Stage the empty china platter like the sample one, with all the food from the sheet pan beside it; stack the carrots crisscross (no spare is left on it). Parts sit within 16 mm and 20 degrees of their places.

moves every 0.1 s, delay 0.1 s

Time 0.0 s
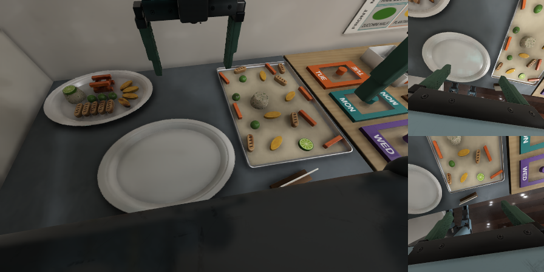C557 R566535293500600499599500517110e629489249 L494539312500600499598500517110e423499283 E491558

hold
B499498504
B495493513
B490487527
B485480540
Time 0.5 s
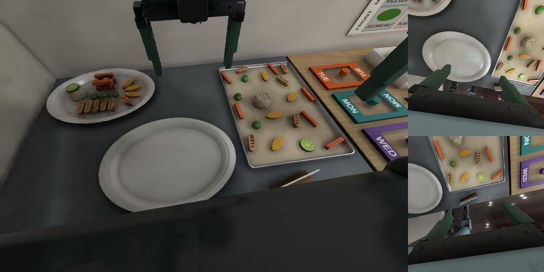C557 R566535292500600499599500517110e629489248 L494539312500600499598500517110e424499284 E491558

B481474550
B478470559
B476467565
B475465568
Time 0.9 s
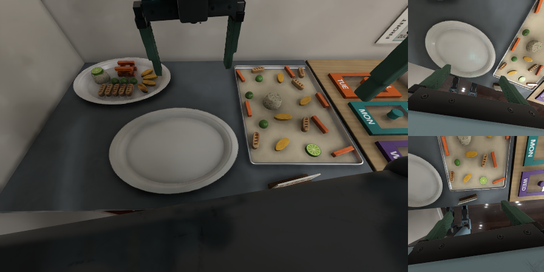C557 R566535293500600499599500517110e628489247 L494539312500600499598500517110e424499286 E491558

B475464569
B476466567
B478469562
B480472554
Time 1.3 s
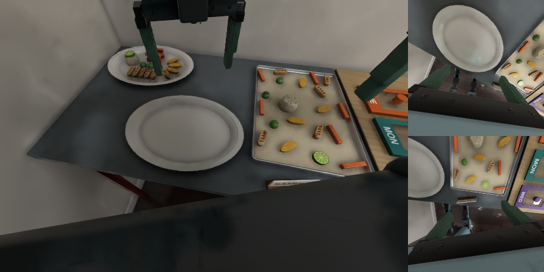C557 R566535293500600499599500517110e628489247 L494539312500600499598500517110e423499286 E491558

B484477544
B488483533
B492490520
B497497508
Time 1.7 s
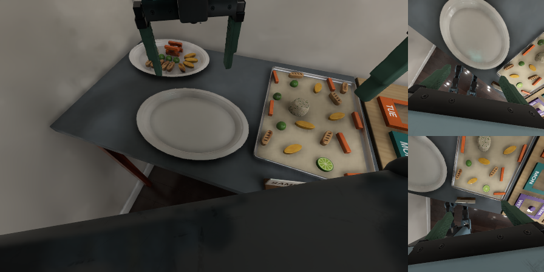C557 R566535293500600499599500517110e628489249 L494539312500600499598500517110e423499284 E491558

hold
hold
hold
hold
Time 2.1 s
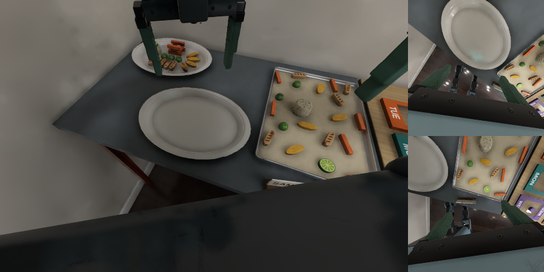C557 R566535292500600499599500517110e629489249 L494539312500600499598500517110e424499283 E491558

hold
hold
hold
hold
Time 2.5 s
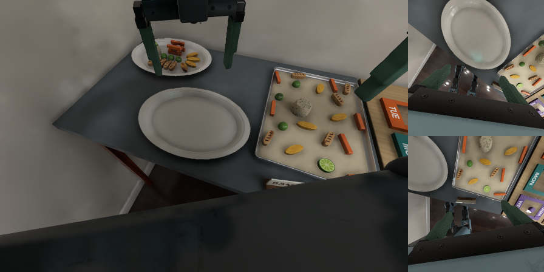C557 R566535293500600499599500517110e629489249 L494539312500600499598500517110e424499283 E491558

R502500501500501500500
R505500502501502501500
R507500504501504502500
R510500505501505502500e505506494
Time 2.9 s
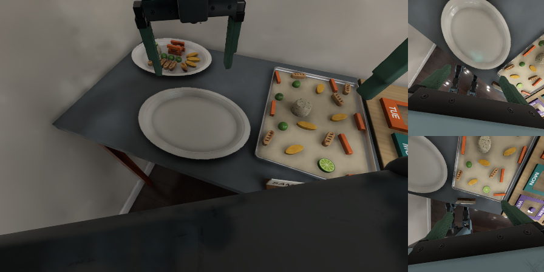C557 R568535293499600500599501515110e630490249 L494539312500600499598500517110e424499283 E491558

R513499506502506502500e506507491
R515500507502507503500e509511491
R517502508502508504500e510514492
R520503509501509505500e511517492
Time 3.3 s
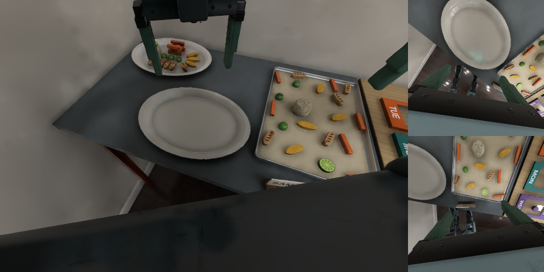C557 R573535296495600503600505505110e633494245 L494539312500600499598500517110e424499283 E491558

R522504510501510505500e512519492
R522506511501510505500e512521493
R522509511501510505500e511523494
R522512511501510505500e511526496
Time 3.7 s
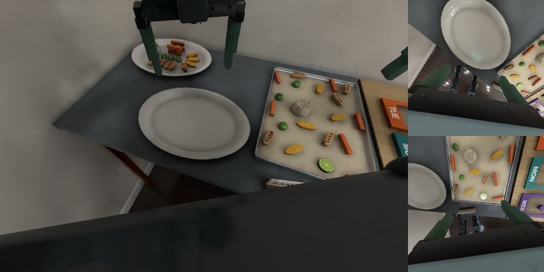C557 R583538301487599506599513491110e638502242 L494539312500600499598500517110e423499283 E491558

R520513511500510506500e510527498
R518516512499510506500e509528501
R516519514499509505500e507530506
R513520515498508505500e506530508
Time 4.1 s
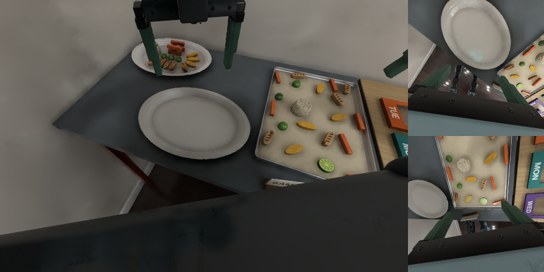C557 R591544306479597508594522476110e643515241 L494539312500600499598500517110e423499283 E491558

R509522515497506505500e504529511
R506523516497505504500e502527514
R502524517497504502500e501526516
R498523518497503501500e498524520
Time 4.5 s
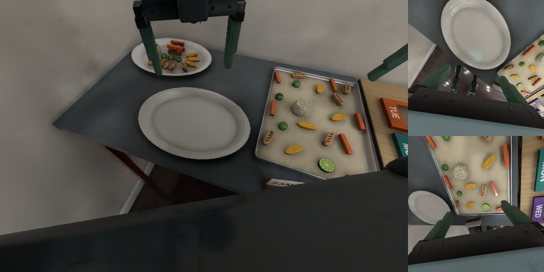C557 R594554313473596506590527466110e645527246 L494539312500600499598500517110e423499283 E491558

R494523518497503500500e497523523
R491521519497502499500e494518524 Le500499499
R489519519497501498500e493513525
R487517521498500497500e490511529
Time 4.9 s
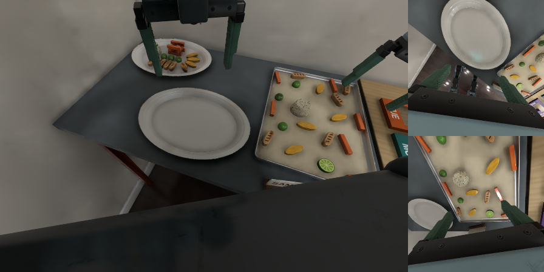C557 R592563320473596502589526462110e643537255 L494539312500600499598500517110e423499283 E491558

R486515520498499496500e489508528
R487513517498499495500e490504524
R488510516499499494500e490500522
R489507515500499494500e488498523
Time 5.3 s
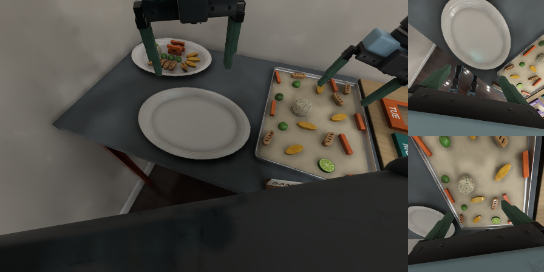C557 R586569329480598499591518463110e638540267 L494539312500600499598500517110e423499283 E491558

R489506514500499493500e489497520
R491505513500499493500e489495519
R492503512500499494500e490494516
R494501510501499494500e492494512
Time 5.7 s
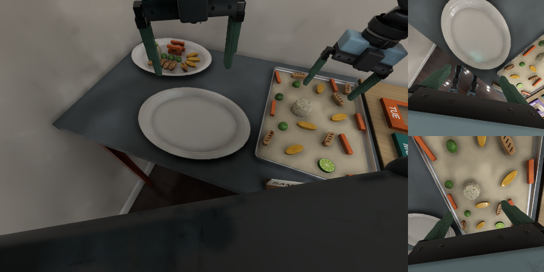C557 R581572335490599498593509464110e633539276 L494539311500600499598500517110e424498283 E491558

R495500508501500494500e493494510
R496501507501500495500e493495510
R497500506501500496500e495496507
R498499504e497497504
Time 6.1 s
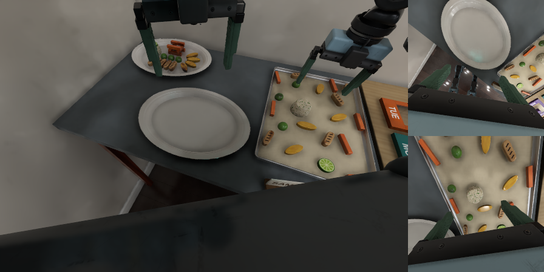C557 R579572339498600499594502465110e630536282 L494539312500600499598500517110e423499283 E491558

R499499502500500499500
R499500501500499499500
hold
R500500500
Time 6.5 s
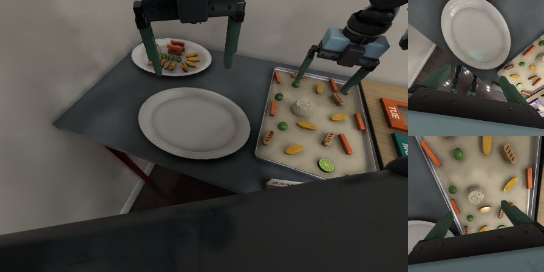C557 R579572339500600500594500465110e628535283 L494539312500600499598500517110e423499283 E491558

hold
R500501500500500500460
R500509500500500500460 L497499499
R501520500501501500467 L492498497
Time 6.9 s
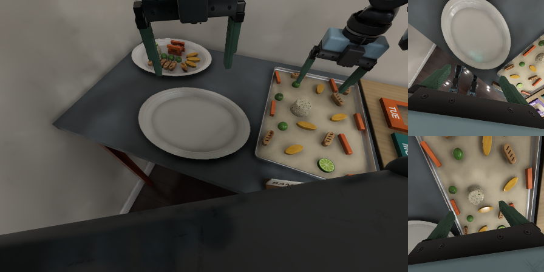C557 R579573340500600500594500465094e628536283 L494539312500600499598500517110e423499283 E491558

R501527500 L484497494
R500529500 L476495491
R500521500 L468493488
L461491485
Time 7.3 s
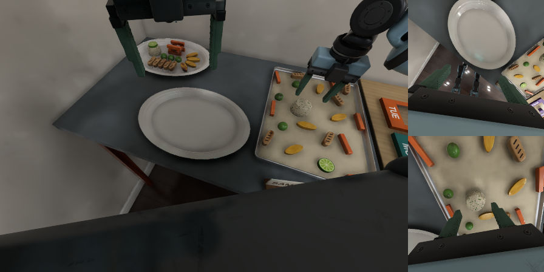C557 R579584339500600500593500464068e629539282 L486537308500600499598500517110e417499281 E491558

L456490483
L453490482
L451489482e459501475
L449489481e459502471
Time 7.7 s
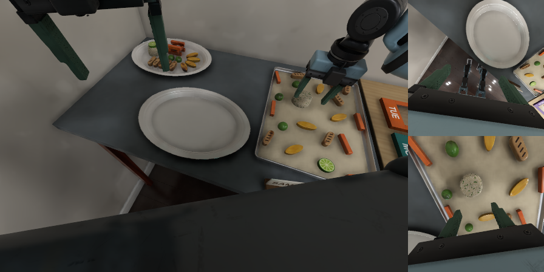C557 R579585339500600501593500464068e630540282 L466533301500600500598500517110e399499273 E491558

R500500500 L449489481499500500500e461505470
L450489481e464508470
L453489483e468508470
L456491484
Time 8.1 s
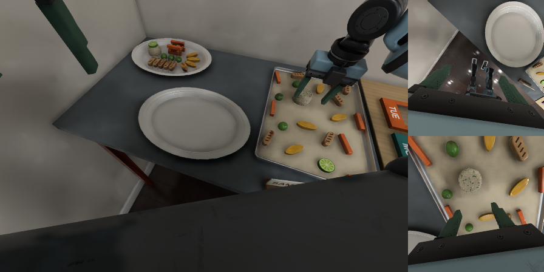C557 R579585339500600501593500464068e630540282 L444528293501600499598499517110e382502260 E491558

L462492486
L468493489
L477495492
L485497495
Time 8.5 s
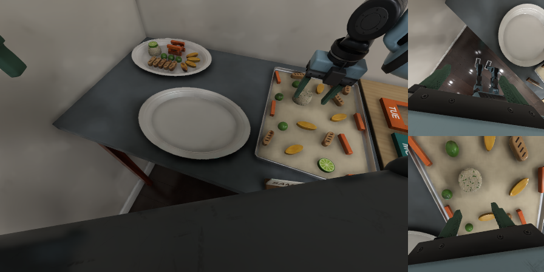C557 R579585339500600501593500464068e630540282 L428525287501600499598499517110e372505249 E491558

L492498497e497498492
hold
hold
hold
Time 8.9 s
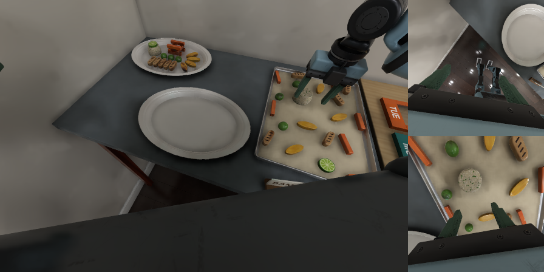C557 R579585339500600501593500464068e630540282 L425524285500600499599500517110e370505245 E491558

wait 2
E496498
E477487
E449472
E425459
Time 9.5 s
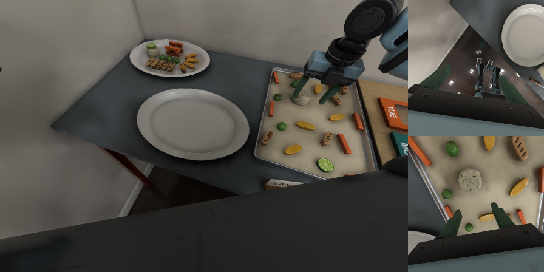C557 R576585341500600501594500467068e628540285 L424524283500600499598500520110e370506242 E489557

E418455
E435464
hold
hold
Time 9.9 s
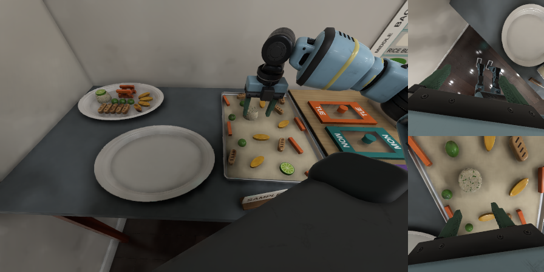C547 R539588357500600501600500498068e606543319 L412527255501600499587500549110e373509198 E471547

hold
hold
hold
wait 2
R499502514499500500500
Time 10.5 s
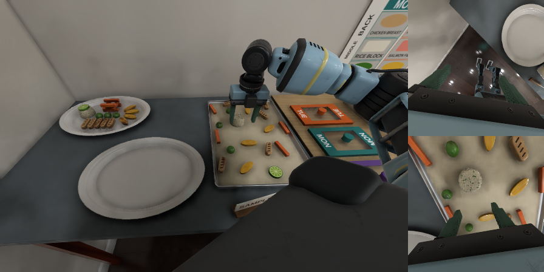C545 R532589358500600501600500503068e601544325 L411528250501600499584500554110e375509191 E468545

R498503528e484498509
R497504533
R498505531500499500500
R499514518
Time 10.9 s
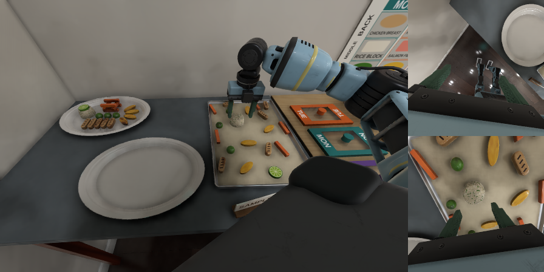C545 R531590370500600499600500503068e594544328 L411528250501600499584500554110e375510191 E468545

R500521506
R500523501
R500520500
R500514500
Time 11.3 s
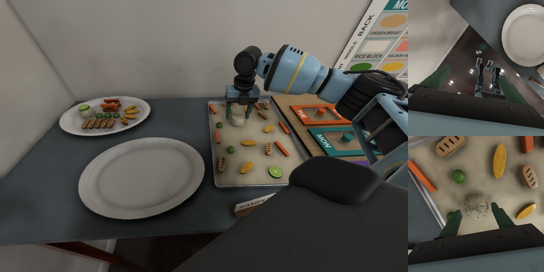C545 R531598373500600499600500504068e593546328 L411528250501600499584500554110e375510191 E468545

R500509500
R500504500
hold
hold
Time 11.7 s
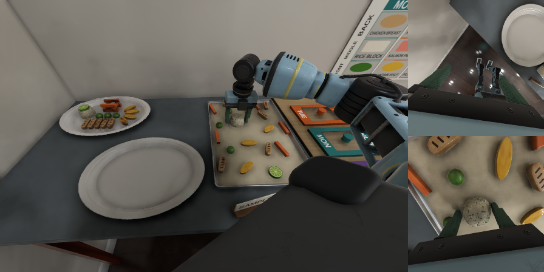C545 R531602373500600499600500504068e593548328 L411528250501600499584500554110e375510191 E468545

R500500500500500500497
hold
R500500500500500500497
hold
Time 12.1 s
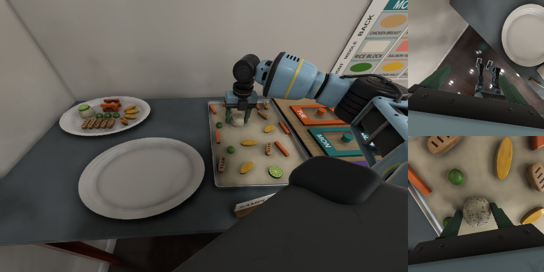C545 R531602373500600499600500504062e593548328 L411528250501600499584500554110e375510191 E468545

R500500500500500500497
hold
R500500500500500500497
hold
hold
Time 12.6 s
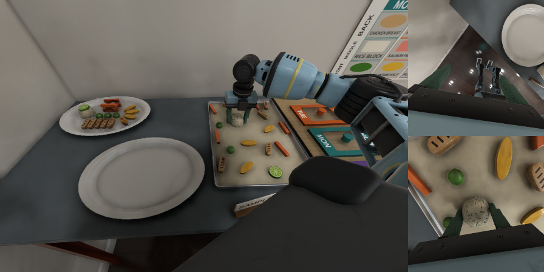C545 R531602373500600499600500504058e593548328 L411528250501600499584500554110e375510191 E468545

hold
R500492500
R499482499501500499497
R493473496501500500496
R484469491500500500508e492489504
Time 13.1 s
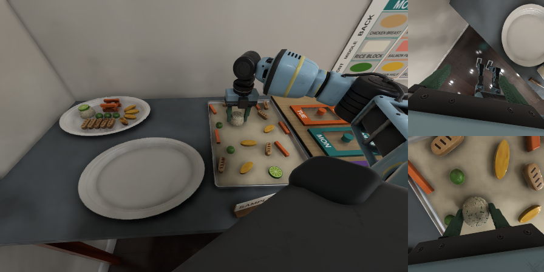C545 R530599373500600500600500504056e593547328 L411528250501600499584500554110e375510191 E468545

R471474484e483489508
R459483478e476492510
R454492475
R453496474
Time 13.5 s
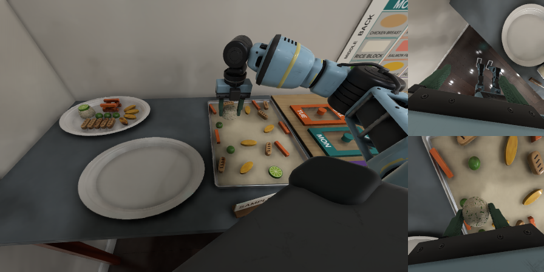C545 R519588366501600500600499504056e587543331 L411528249501600499584500554110e375509191 E468545

R453499474
R453500474
R453500474
R453500474e461498504
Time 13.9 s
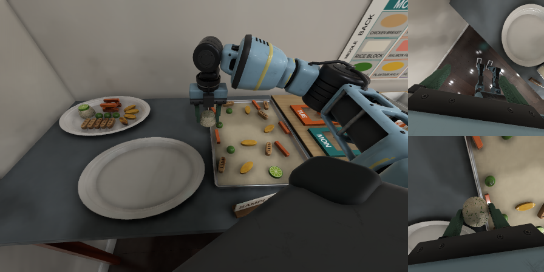C545 R498587354501600500600499504056e572543335 L411528249501600499584500554110e375509191 E468545

R453500474e459497502
R453500474e457499500
R453501474e457500497
R453500474e456499494
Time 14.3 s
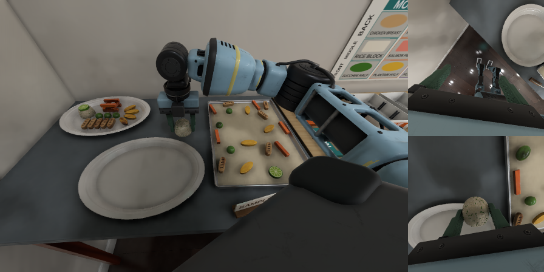C545 R478587343501600500600499504056e553543336 L411528249501600499584500554110e375509191 E468545

R453499474e454499491
R453501473e456499489
R453501474e456497486
R454501474
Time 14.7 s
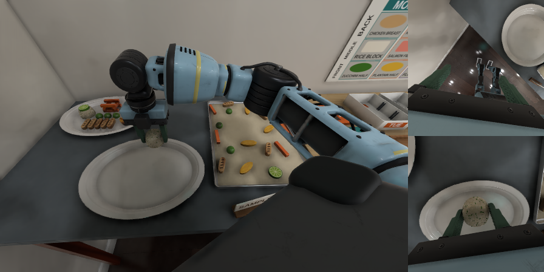C545 R457587331501600500600499504056e533542332 L411528250501600499584500554110e375510191 E468545

R454503474
R456509475
R464514480
R474517486
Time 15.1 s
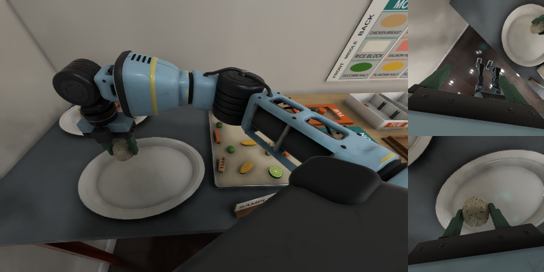C545 R437589319501600500600499504056e513542322 L411528250501600499584500554110e375509191 E468545

R487512493
hold
hold
hold
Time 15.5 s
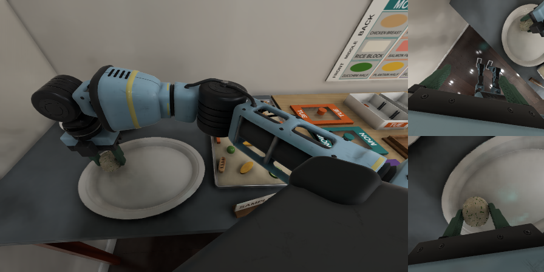C545 R430594315501600500600499504056e507545318 L411528250501600499584500554110e375509191 E468545

R500500501
R502500504500501500500 B499501502
R505499509500502500500 B496503505
R509499513500502500500 B494505508
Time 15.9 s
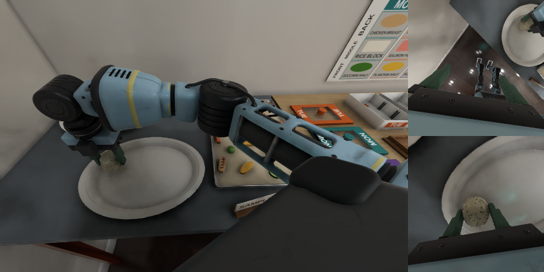C545 R430594316500600500600500503056e507545318 L411528249501600499584500554110e375509191 E468545

R511499515500502500500 B492507511
R512500519500503500500e512497508 B490508514
R513500521500503500500e513496509 B489508515
R515499521500503500500 B489508515
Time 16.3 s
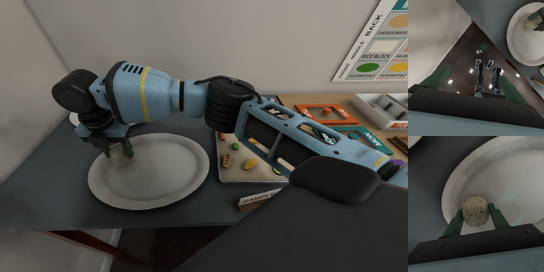C545 R435594323500600500600500500056e512545321 L411528250501600499584500554110e375509191 E468545

R515500519500502500500 B490508513
R511499516500502500500 B492506511
R508500512500502500500 B494505509
R506500508 B496503506
